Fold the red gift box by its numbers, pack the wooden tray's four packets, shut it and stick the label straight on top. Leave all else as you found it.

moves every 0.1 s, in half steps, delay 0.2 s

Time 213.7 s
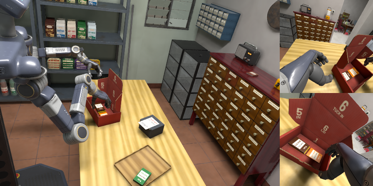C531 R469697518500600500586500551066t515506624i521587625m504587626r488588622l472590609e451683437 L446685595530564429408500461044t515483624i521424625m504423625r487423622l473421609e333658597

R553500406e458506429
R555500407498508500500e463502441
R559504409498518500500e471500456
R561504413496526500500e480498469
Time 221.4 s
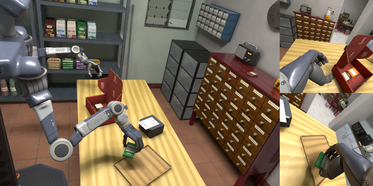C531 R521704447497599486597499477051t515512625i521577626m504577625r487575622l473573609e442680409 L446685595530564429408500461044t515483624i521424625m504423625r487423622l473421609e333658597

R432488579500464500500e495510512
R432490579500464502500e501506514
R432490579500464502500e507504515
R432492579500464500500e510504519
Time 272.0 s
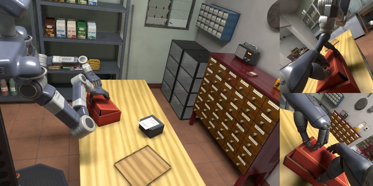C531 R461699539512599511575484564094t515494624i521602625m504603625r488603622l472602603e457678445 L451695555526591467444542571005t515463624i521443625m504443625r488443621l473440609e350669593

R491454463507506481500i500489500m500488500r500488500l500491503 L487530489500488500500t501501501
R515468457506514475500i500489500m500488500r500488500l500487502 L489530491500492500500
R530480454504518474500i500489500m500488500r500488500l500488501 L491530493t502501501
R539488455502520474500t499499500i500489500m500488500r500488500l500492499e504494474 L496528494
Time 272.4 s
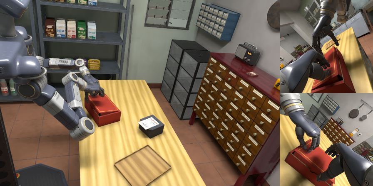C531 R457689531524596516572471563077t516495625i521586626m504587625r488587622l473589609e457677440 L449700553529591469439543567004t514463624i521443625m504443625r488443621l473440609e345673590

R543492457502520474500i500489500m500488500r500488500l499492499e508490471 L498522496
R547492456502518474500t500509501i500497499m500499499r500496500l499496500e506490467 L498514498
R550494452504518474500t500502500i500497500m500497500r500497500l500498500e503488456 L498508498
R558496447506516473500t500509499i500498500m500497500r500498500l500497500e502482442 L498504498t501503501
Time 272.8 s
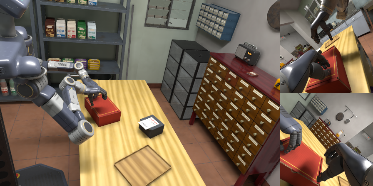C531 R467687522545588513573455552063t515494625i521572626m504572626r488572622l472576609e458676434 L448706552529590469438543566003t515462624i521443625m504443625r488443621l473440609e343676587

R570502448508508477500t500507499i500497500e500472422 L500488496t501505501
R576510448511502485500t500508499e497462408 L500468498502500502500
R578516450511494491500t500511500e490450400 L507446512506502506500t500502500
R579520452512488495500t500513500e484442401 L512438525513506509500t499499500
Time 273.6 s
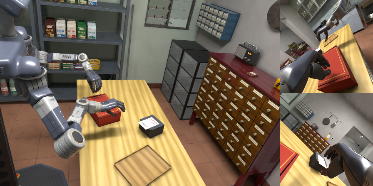C531 R500691501562574526562434542036t515519625i521570625m504569625r488570622l472572609e455661400 L451694560519596479439528574005t515464625i521443625m504443625r488443621l473440609e350664596

R579520456514484499500t500511498i500497499m500498499 L526488552526512520500e570430519
R573518456514484499500t499497501i500505501m500503500 L524488548525512518500e567438509
R542514473508490501500 L514492529515508511500
R511506491
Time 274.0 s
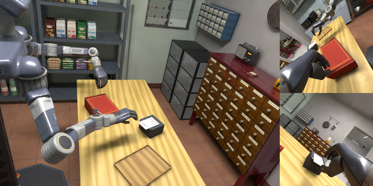C531 R518696492559570540556429542024t515528623i521566624m504567625r488570622l472572609e447657390 L457692572503600496443505582005t515464625i521443625m504443625r488443621l473440609e365649602

hold
R494496502
hold
hold
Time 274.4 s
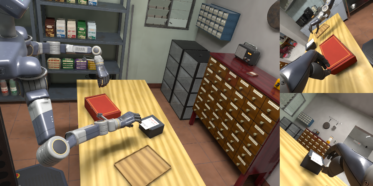C531 R522697489557570544556428542030t515524624i521569625m504569625r488570622l472572609e442661389 L458691575500600500445500584005t515464625i521443625m504443625r488443621l473440609e371645602

L500500498
R496498502
R496498502 L498500500
hold
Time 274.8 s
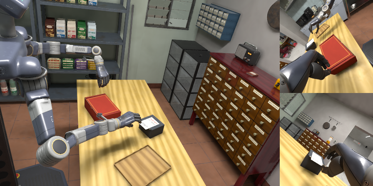C531 R521697489557570544556428542030t515524624i521569625m504569625r488570622l472572609e442661389 L459692574500600500445500584005t515464625i521443625m504443625r488443621l473440609e371645602

hold
hold
R508524505502500496500e487538519
R517550513504500494500e479566540
R524558522
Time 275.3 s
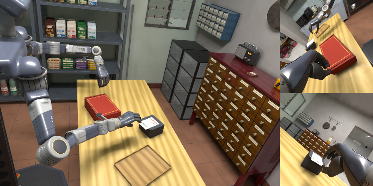C531 R521697490557570544556428542030t515524624i521569625m504569625r488570622l472572609e442661389 L459692575500600500445500584005t515464625i521443625m504443625r488443621l473440609e371645602

R528548524502500498500
R517526515
R504506504
hold
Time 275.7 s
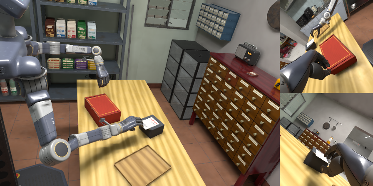C531 R527708494559567545554426541030t515524624i521569625m504569625r488570622l472572609e442672397 L459692575500600500445500584005t515464625i521443625m504443625r488443621l473440609e371645602

hold
hold
hold
R509500507
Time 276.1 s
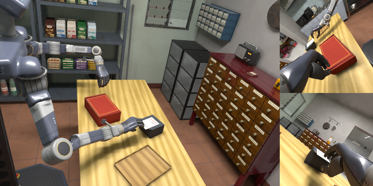C531 R528709495559567545553426540030t515524624i521569625m504569625r488570622l472572609e442672398 L459692574500600500445500584005t515464625i521443625m504443625r488443621l473440609e371645602

R519500517
R521500518
R521500518
R521498518
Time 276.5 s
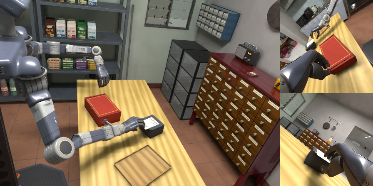C531 R530709496559567545553426540030t515524624i521569625m504569625r488570622l472572609e444672400 L459692575500600500445500584005t515464625i521443625m504443625r488443621l473440609e371645602

R519498517500502500500
R511498509
hold
hold
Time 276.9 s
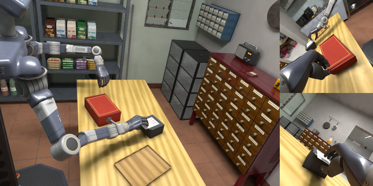C531 R535709501559567545554426540030t515524624i521569625m504569625r488570622l472572609e449672405 L459692575500600500445500584005t515464625i521443625m504443625r488443621l473440609e371645602

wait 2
R498500500t500504500i500497500m500497500r500496500l500496500
Rt500505500i500496500m500496500r500495500l500495500
Rt500505500i500496500m500496500r500495500l500495500
Rt500504500i500496500m500496500r500495500l500495500
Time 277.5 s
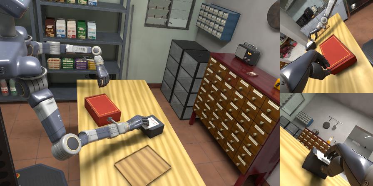C531 R536710501559567545554426540027t515526624i521568625m504568625r488568622l472570609e449672406 L459692575500600500445500584005t515464625i521443625m504443625r488443621l473440609e371645602

Rt500504500i500496500m500496500r500495500l500495500
Rt500504500i500496500m500496500r500495500l500495500
Rt500504500i500496500m500496500r500495500l500495500
Rt500504500i500496500m500496500r500495500l500495500
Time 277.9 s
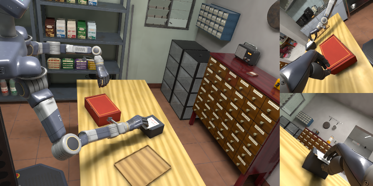C531 R535710501559567545554426540017t515531624i521562625m504563625r488561622l472564609e449672406 L459692575500600500445500584005t515464625i521443625m504443625r488443621l473440609e371645602

Rt500504500i500496500m500496500r500494500l500495500
Rt500504500i500495500m500496500r500494500l500495500
Rt500504500i500495500m500496500r500495500l501495500
Rt500505500i500495500m500501500r500499500
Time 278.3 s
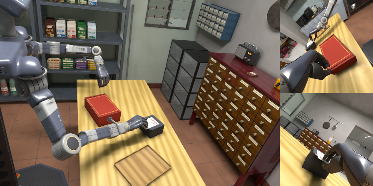C531 R535710501559567545554426540007t515536624i521558625m504558625r488555622l472558609e449672406 L459692575500600500445500584005t515464625i521443625m504443625r488443621l473440609e371645602

Rt500502500i500499500m500499500r500498499l500497500
Rt501507497i500497498m500499499r500498499
Rt501509497i500496498m500498499
hold
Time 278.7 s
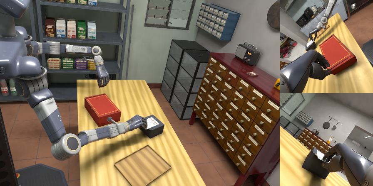C531 R535709501559567545554426540006t515536625i521556626m504557625r487553622l472553609e449672405 L459692575500600500445500584005t515464625i521443625m504443625r488443621l473440609e371645602

hold
Rm500498500
Rt501508497i499495498r501497499
Rt501510497i499494498m500497499
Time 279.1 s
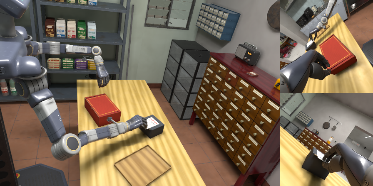C531 R535709501560567544553426540003t515538624i521555625m504557625r487553622l472552609e449672406 L459692575500600500445500584005t515464625i521443625m504443625r488443621l473440609e371645602

Rt501511496
hold
hold
hold
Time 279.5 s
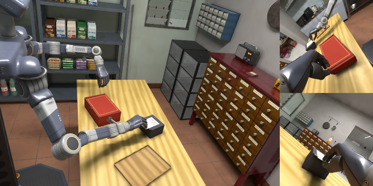C531 R535709501560567544553425540002t515538624i521554625m504556625r488553622l472552609e449672406 L459692575500600500445500584005t515464625i521443625m504443625r488443621l473440609e371645602

R498500498
R494492496502500498500
R487482491506500496500
R481472487508500493500i500493498m500497499r500496498
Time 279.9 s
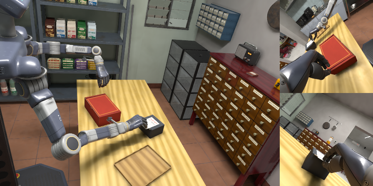C531 R535709501560566545553425540001t515539624i521554625m504556625r488553622l472552609e449672405 L459692575500600500445500584005t515464625i521443625m504443625r488443621l473440609e371645602

R479460486507500491500t500507498i500493497
R481452487505500492500i500493497
R483448487505498492500r500501500
R483446487506500494500r500501501
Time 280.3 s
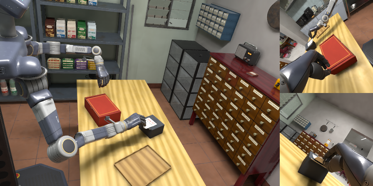C531 R532702498564561548549421536000t515542623i521553625m504554625r488550621l472552609e446672402 L459692574500600500445500584005t515464625i521443625m504443625r488443621l473440609e371645602

R483446489506500494500i499495498
R483446489506500494500
R483448487504500494500
R487468493
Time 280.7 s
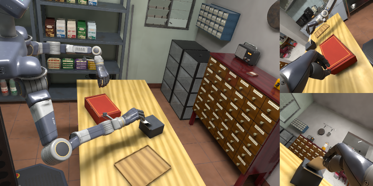C531 R529690496567555550544417533000t515542623i521553625m504555625r488551621l472552609e442671397 L459692575500600500445500584005t515464625i521443625m504443625r488443621l473440609e371645602

R494490498502500498500t501506498i500494498m501497499r500499500l500499500
hold
hold
R470498522e497512508
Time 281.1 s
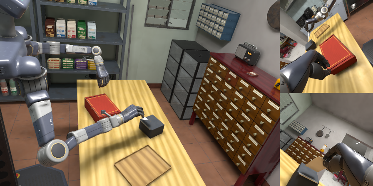C531 R527685495568553551542415532000t515542623i521553625m504554625r488550622l472552609e439671395 L459692575500600500445500584005t515464625i521443625m504443625r488443621l473440609e371645602

R439496545500502500500e489524517
R426496554e490528523
R428498554500502500500e494526525
R430498554500502500500e498526530
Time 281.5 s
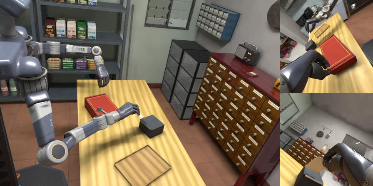C531 R519685501568553550543415531000t515542623i521553625m505554625r488550621l472551609e438674397 L459692574500600500445500584005t515464625i521443625m504443625r488443621l473440609e371645602

R430498554500502500500e499526534
R428498554500502500500e495528539
R428498554500502500500e493532545
R430498554500502500500e490534549
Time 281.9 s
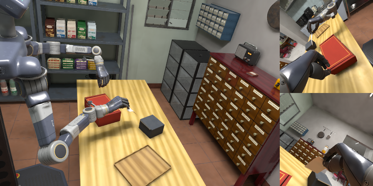C531 R504684513569553549543415530000t515542623i521553625m505554625r488550621l472551609e437679402 L459692575500600500445500584005t515464625i521443625m504443625r488443621l473440609e371645602

R430498554500502500500e486534553
R430498554500502500500
R430498552500502500500
R430498552500502500500m500497498r500499499
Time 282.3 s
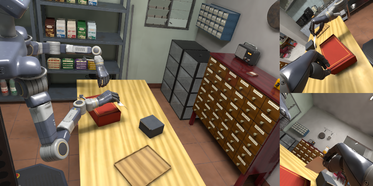C531 R488684525570553548544415530000t515542623i521553625m505554625r488550621l472551609e434687413 L459692575500600500445500584005t515464625i521443625m504443625r488443621l473440609e371645602

R430498552500502500500
R430498554502502498500
R434498549502502498500
R458500527500502500500
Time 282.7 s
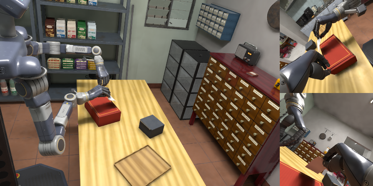C531 R475684535571554546545416529000t515542623i521553625m504554624r488549621l472551609e427694426 L459692575500600500445500584005t515464625i521443625m504443625r488443621l473440609e371645602

hold
hold
hold
hold
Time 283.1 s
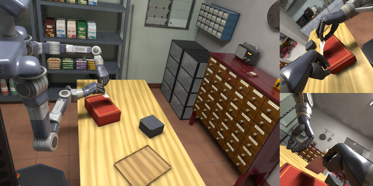C531 R466684542572553545545415528000t515542623i521553625m504554624r488549621l472551609e416698434 L458692575500600500445500584005t515464625i521443625m504443625r488443621l473440609e371645602

R498498498
R496506496
R491518493500502500500
R491528489500504500500
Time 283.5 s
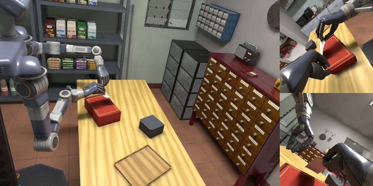C531 R466684542571553546545415528000t515542623i521553625m504554624r488549621l472551609e416698434 L459692575500600500445500584005t515464625i521443625m504443625r488443621l473440609e371645602

R487530489502504498500
R485528487502502496500
R483526487504500494500
R483526485506500494500 L507502483
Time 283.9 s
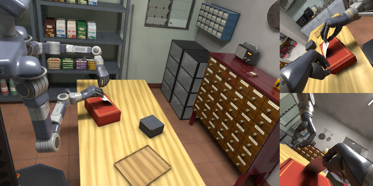C531 R464690541573552544544415527000t515542623i521553625m504554624r488549621l472551609e419697432 L459692575500600500445500584005t515464625i521443625m504443625r488443621l473440609e371645602

R481528487505502492500 L523510456
R483528487505502492500 L533516437
R483530487505500492500 L535518431e541504483
R485530489505500490500 L535516433e541500483
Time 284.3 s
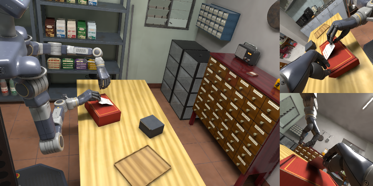C531 R460696538576546546539411523000t515542623i521553625m504554624r488549621l472551609e425696430 L462693569500600500445500584005t515464625i521443625m504443625r488443621l473440609e373646601

R485530491505500490500 L533516435e541502481
R487524493504500494500 L531518437
L530522444
L523528456
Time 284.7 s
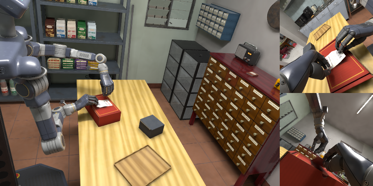C531 R457703536579538548533408520000t515542623i521553625m504554624r488549621l472551609e426695431 L470697555500600500445500584005t515464625i521443625m504443625r488443621l473440609e383647597

R500500498500500500500 L514532473
L505530486
L502526494
L498516498
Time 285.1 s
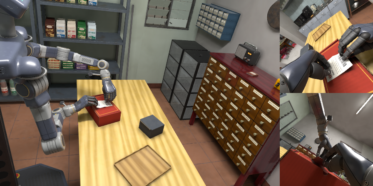C531 R457703536579538548532407519000t515542623i521553625m504554624r488549621l472551609e426695431 L474704547499600500445500584005t515464625i521443625m504443625r488443621l473440609e389650592

L498510500t500499499
hold
hold
Lt499499500
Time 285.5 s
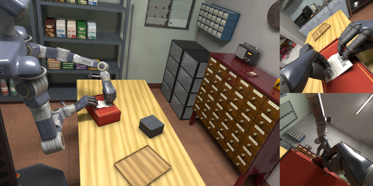C531 R457703536580538548532407519000t515542623i521553625m504554624r488549621l472551609e426695431 L475706546500600500445500584005t516464624i521443625m504444625r488443621l473440609e389651591

Lm500499500
hold
R500498498 Lt499498500
hold
L498508498
hold
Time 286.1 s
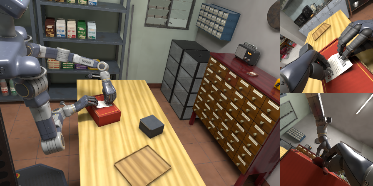C531 R457703536579538548532407519000t515542623i521553625m504554624r488549621l472551609e426695431 L475706546500600500445500584005t516463624i521443625m504443625r488443621l473440609e390651591

hold
R500496498t500503499i500497499m500498499 Lt498499499
R500494498500498500500t499500500i500499500m500499500
R502492498498496502500t500498500i500502500m500502500r500502500l500502500
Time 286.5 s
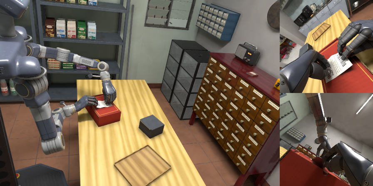C531 R457703536579538548532407519000t515542623i521553625m504554624r488549621l472551609e426695431 L475706546500600500445500584005t516463625i521443625m504443625r488443621l473440609e390651591

R502492496t500497500i500503500m500503500r500503500l500503500 Lt498499500
R502492496500498502500t500496500i500504500m500505500r500505500l500505500
R502492498t499492500i500509500m500509500r500507500l500512500
R500492498500498502500t499485500i500513500m500512501r500517501l500516500
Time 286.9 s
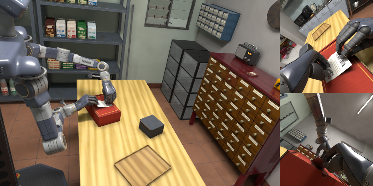C531 R458702536578539549533408521002t516538624i521555625m504556624r488551621l472554609e428694430 L475706546500600500445500584005t515464624i521444625m504443625r488443621l473440609e390651591

R500492496498498502500t499484500
R500492496t498487499l500508500 Lt498499500
R500492498500498502500m500502500r500504500
Rr500502500
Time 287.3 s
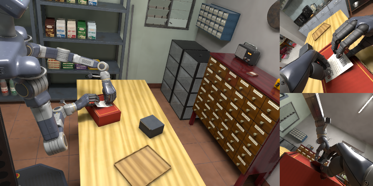C531 R458700536577540550534408522030t517522624i521568625m504568625r488567621l472569609e430694429 L475706546500600500445500584005t515463624i521444625m504443625r488443621l473440609e390651591

Rt498500500 Lt497499500
Rt498501500
Rt499503500
Rt499504500
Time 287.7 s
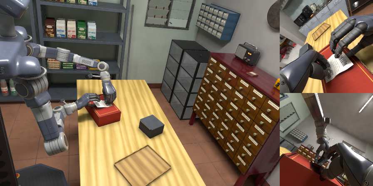C531 R458700536576541550534409522036t515518624i521569625m504569625r488570622l472571609e430693429 L475706546500600500445500584004t515463624i521444625m504443625r488443621l473440609e390651591

Rt499504500
Rt500504500
Lt497500499
Rt500503500
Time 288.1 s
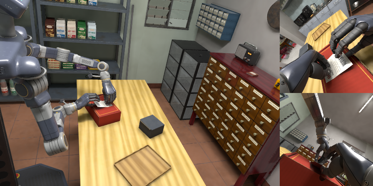C531 R458700536576541550534409522032t514522624i521569625m504569625r488570622l472571609e430693429 L475706546500600500445500584004t515463625i521444625m504443625r488443621l473440609e390651591

hold
Rt500501501 Lt497500500
hold
Li500499501
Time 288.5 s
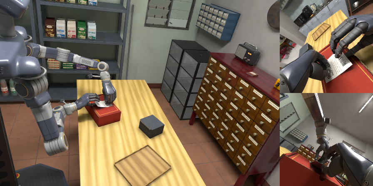C531 R458700536576541550534409522029t514525624i521569625m504569625r488570622l472571609e430693429 L475706546500600500445500584004t514463624i521444625m504443625r488443621l473440609e390651591

Lt499501501
Rt501500500 Li499498501
R500498498
R493498492494494504500
